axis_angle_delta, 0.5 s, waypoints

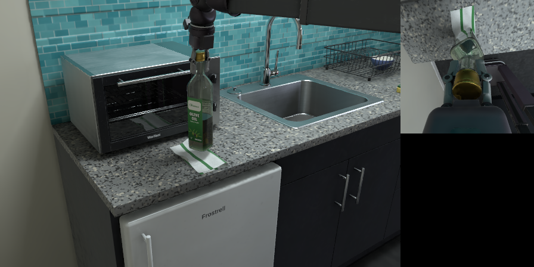R 275 -830 275, -2 -15 -99, -100 8 0, 27. Camera 843 60 553, -49 -77 -41, -84 54 -1

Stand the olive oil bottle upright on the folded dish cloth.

position: 0.8 0.1 0.1; gripper: 1.4
